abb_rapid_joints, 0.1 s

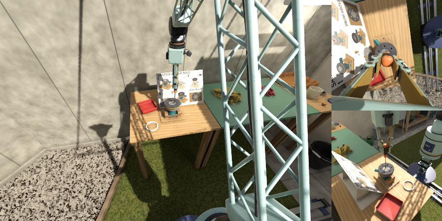R joints 1 33 93 0 54 109, 827 -17 311, 0 -1 -100, -94 35 0, 31. Torso joints 162. Base. Camera 62 194 778, 73 -14 -67, -19 -98 0
MoveAbsJ [1.1,33.0,93.1,-0.4,53.9,109.4], vmax, fine, tool0;
g_MoveTo 31.1;
Set_torso [161.8];
Set_base [0.0,0.0,0.0];

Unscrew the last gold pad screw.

MoveAbsJ [1.4,33.1,93.3,0.2,53.6,88.8], vmax, fine, tool0;
g_MoveTo 22.3;
Set_base [0.0,0.1,0.0];
